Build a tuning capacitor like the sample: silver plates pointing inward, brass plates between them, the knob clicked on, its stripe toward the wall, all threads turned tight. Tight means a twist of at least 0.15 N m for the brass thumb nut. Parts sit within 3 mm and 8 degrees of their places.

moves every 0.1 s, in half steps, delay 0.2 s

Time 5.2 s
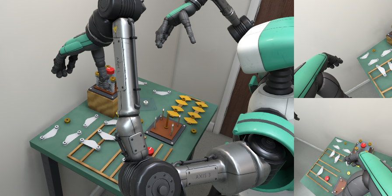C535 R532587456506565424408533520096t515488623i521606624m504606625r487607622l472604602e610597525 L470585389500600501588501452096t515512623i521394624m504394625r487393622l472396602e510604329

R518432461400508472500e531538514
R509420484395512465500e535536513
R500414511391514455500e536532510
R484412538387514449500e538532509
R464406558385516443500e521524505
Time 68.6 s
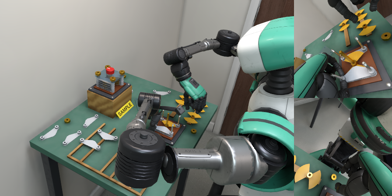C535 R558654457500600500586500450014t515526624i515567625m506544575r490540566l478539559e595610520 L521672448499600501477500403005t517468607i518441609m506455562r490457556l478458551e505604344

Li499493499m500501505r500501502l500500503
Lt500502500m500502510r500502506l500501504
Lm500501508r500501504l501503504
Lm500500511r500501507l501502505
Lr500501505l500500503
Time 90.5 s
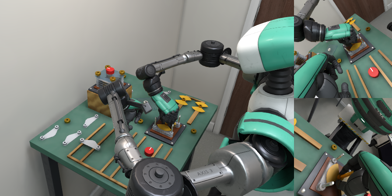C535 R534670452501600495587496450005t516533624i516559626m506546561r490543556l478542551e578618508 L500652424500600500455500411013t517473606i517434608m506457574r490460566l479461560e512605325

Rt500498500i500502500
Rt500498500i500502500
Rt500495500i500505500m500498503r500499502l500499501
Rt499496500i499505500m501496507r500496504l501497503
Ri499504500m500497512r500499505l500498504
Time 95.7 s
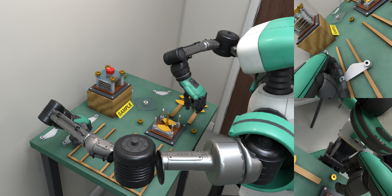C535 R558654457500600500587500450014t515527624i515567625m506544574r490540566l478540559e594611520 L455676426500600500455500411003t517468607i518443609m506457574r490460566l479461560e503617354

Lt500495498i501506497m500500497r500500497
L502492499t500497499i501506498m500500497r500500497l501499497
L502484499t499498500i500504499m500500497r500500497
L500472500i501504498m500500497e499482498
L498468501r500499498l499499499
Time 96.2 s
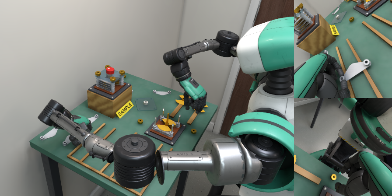C535 R558654457500600500587500450014t515527624i515567625m506544574r490540566l478540559e594611520 L455675426500600500455500411003t518467607i518442609m506456569r490460561l479460555e503617353

L500472500
L500480500
L500488500
hold
hold
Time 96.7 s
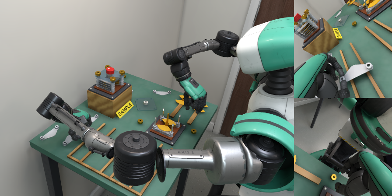C535 R558654457500600500587500450014t515527624i515567625m506544574r490540566l478540559e594611520 L455669426500600500455500411003t517467607i519442609m507457567r490459560l478460554e503614353

hold
L514492503
L529484508t500497498
L555472516i500504497
L577464522501498497500
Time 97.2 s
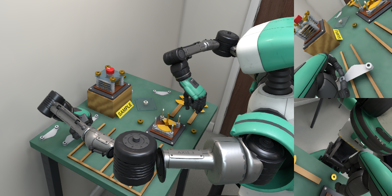C535 R558654457500600500587500450014t515527624i515567625m506544574r490540566l478540559e594611520 L457667427500600500455500411003t517467607i519442609m507457567r490459560l478460554e503613351

L592464528e510474458
L599468531501498497500i501505497m500499499l501500499e509474467
L602472532500498496500i501505498r499499499e509478473
L604478532500498496500
L604482532502498495500
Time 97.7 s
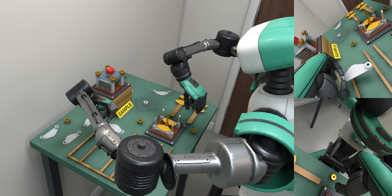C535 R558654457500600500587500450014t515527624i515567625m506544574r490540566l478540559e594611520 L481659435502600501456501410003t517467607i518442608m507456567r490459559l479460554e505607341

L604486533502498495500t501498499
L604490533m500500501r500500501l500500501e502484499
L602494532501498497500e501480504
L593500527501498497500t500498499e500484511
L579502524501498497500e499490513
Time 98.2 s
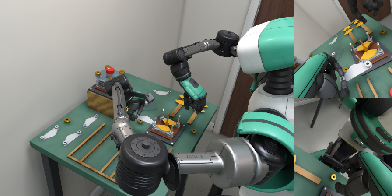C535 R558654457500600500587500450014t515527624i515567625m506544574r490540566l478540559e594611520 L508656444505600501458503409003t518467607i518442609m507456567r490458560l478459554e506603340

L556506518e498494511
L534504511501500497500e499494509
L517504504
hold
hold
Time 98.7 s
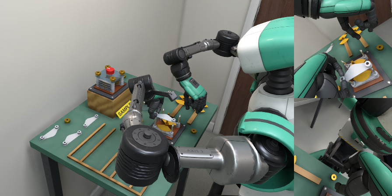C535 R558654457500600500587500450014t515527624i515567625m506544574r490540566l478540559e594611520 L522657448506600502459504409003t518467607i518442609m507456567r490458560l478459554e506601343

hold
L500500500500502500500
L500502500500506500500
L500504500501508502500
L498504501501508502500
L498502501500506500500
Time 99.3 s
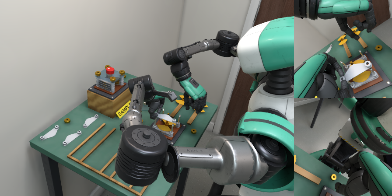C535 R558654457500600500587500450014t515527624i515567625m506544574r490540566l478540559e594611520 L522658448506600502456504410003t518467607i518442609m507456567r490458560l478459554e506602344

L500502500500504500500
L502504499
L502506499
L500506500
L500508500
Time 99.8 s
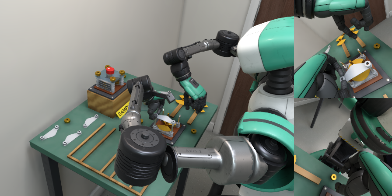C535 R558654457500600500587500450014t515527624i515567625m506544574r490540566l478540559e594611520 L521659448506600502453504412003t518467607i518442609m507456567r490458560l478459554e505603344

L500508500
L502508499
L502506499
hold
hold
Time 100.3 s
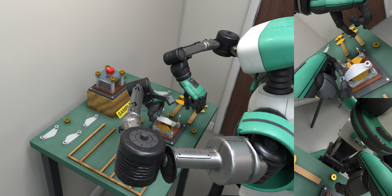C535 R558654457500600500587500450014t515527624i515567625m506544574r490540566l478540559e594611520 L521661448506600502453504412003t518467607i518442609m507456567r490458560l478459554e505604344

hold
L500506500
L500514500
L500524500
L500528500
L500528500
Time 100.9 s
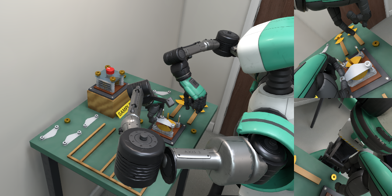C535 R558654457500600500587500450014t515527624i515567625m506544574r490540566l478540559e594611520 L521664448506600502453504412003t518467607i518442609m507456567r490458560l478459554e505605345

L500524500
L500518500e499500503
L500510500t499499499i500503498
L500504500i500501500
Lt500501500i500499500
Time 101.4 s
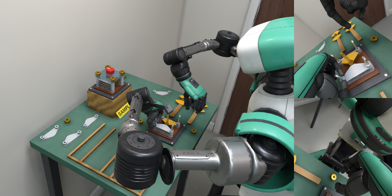C535 R558654457500600500587500450014t515527624i515567625m506544574r490540566l478540559e594611520 L521670448506600502453504412003t518467607i518442609m507456567r490458560l478459554e504607346

Lt500502500
Lt500503500i500498499
Lt500503500i500497500
Lt500505501i499493500m500500501r500500501l500500501
Lt500504500i499493500m500501504r500501503l500501502
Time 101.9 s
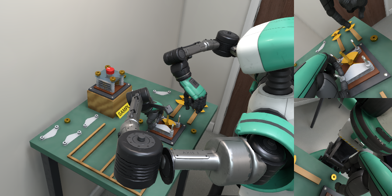C535 R558654457500600500587500450014t515527624i515567625m506544574r490540566l478540559e594611520 L521670448505600502453504412007t518470607i518440608m507456567r490458560l478459554e504607345

Lt500502499m500501505r500502503l501502503
Lt500500499m500501505r500502503l501501503
Lr500500502
Lr500500502l500500502
Lr500500502
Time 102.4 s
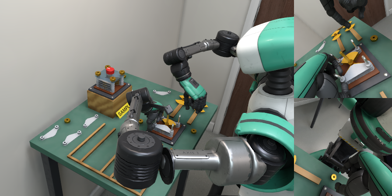C535 R558654457500600500587500450014t515527624i515567625m506544574r490540566l478540559e594611520 L521670448506600502453504412013t518473606i517433608m507457573r490460564l479461558e504607345

hold
Lm500500501
R503498501 L502498499t499501500i500499499
R505496509500504500500 L500484500
R512492521500510500500 L499466503500498500500
R520490537500518500500 L501442519500492500500
R528490551500526500500e570492527 L503428537499486503500
R531490559500532500500 L504436567499482503500
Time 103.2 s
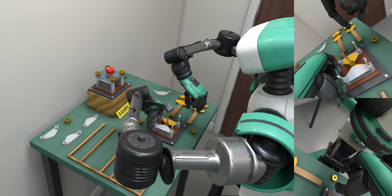C535 R559653460500600500584500446014t515527624i515567625m506544574r490540566l478540559e600611523 L521665448506600502454504411015t517474606i517432607m506457574r490460566l478461559e505604346

R531492561500534500500 L504452590499480503500e502458580
R531496559499536498500 L505476603499478503500e507462598
R530498557500536500500 L502492608499476503500e513470602
R532500556500536500500 L503506610499476503500e520478604
R532500556500534500500 L504512607501476504500e527484605
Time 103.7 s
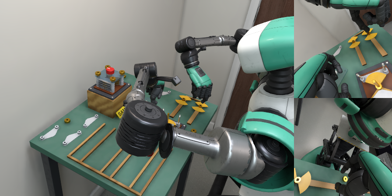C535 R567651475500600500564500423014t515527624i515567625m506544574r490540566l478540559e623611529 L522653469503600501470502405015t517474606i517432607m506457574r490460566l478461559e506594366

R533502558500534500500 L506520607501478504500e532496601
R533506558500534500500 L503528606500478504500e538510606
R529508553500530500500 L503534606499478503500e543522603
R524510547502526499500 L503536604501480504500e545538598
R518508536502518499500 L502540591501484504500e543554586
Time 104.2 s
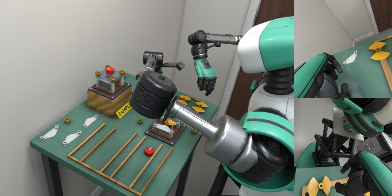C535 R576652490499600499537500407014t515527624i515567625m506544574r490540566l478540559e644613528 L522657498501600500490500400015t517474606i517432607m506457574r490460566l478461559e515595394

R511504524500510500500 L502536574501486502500e541560568
R506504511 L502530551501490502500e530552546
L499520530
L499512513501498502500
hold
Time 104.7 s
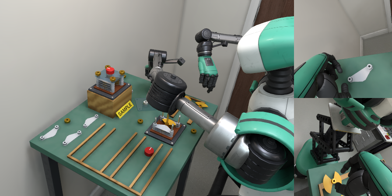C535 R580654497499600500526500404014t515527624i515567625m506544574r490540566l478540559e650614526 L523666517500600499502499400015t517474606i517432607m506457574r490460566l478461559e524608410

hold
hold
L499508498
L498514501e497518499
L498524501e497530499
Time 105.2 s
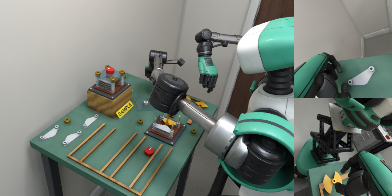C535 R580654496499600500526500404014t515527624i515567625m506544574r490540566l478540559e650613526 L523667518500600500503500400015t517474606i517432607m506457574r490460566l478461559e525608411

L498530501e499534496
L500528500e499528498
L499526498e499524496
L500522500e500520500
L500520500502498499500e499520498
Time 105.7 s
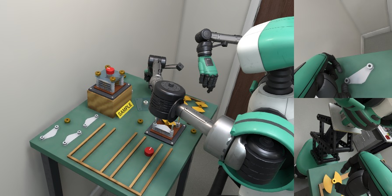C535 R579654496500600500526500404014t515527624i515567625m506544574r490540566l478540559e650613526 L523674518500600500503500400015t517474606i517432607m506457574r490460566l478461559e524616411

L502516499e499518498
L500510500e499514498
hold
L500502500
hold
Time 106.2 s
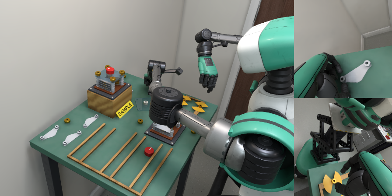C535 R580654496500600500526500404014t515527624i515567625m506544574r490540566l478540559e650614526 L522678518500600500504500400015t517474606i517432607m506457574r490460566l478461559e524620411

Lt501497500i500502500
Lt501495500i501504500
Li500504500
Lt500497500i500504500
Li500504500
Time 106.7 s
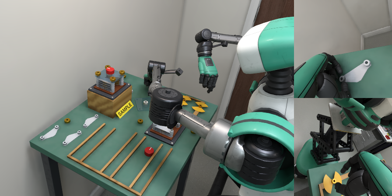C535 R579654496500600500526500404014t515527624i515567625m506544574r490540566l478540559e650613526 L522679518500600500504500400008t518470606i518436607m507457574r490460566l478461559e524620411

Lt500499500i501504500
Lt500498500i501505500
Lt500497500i500504500
Lt500497500i500504500
Lt500500499i499500500
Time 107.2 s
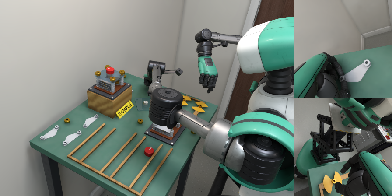C535 R579654496500600500526500404014t515527624i515567625m506544574r490540566l478540559e650613526 L522679518500600500504500400003t518467607i518441608m507457574r490460566l478461559e524620411

Lt500499499i500502499m500500499r500500499l501500499
Lt501497498i501504498m500500497r500500497l501500497
L500498500
L500492500t500496499i501505498m500500497r500500497
L500482500t499498499i500503498m500500497r500500497l501500498e499502498
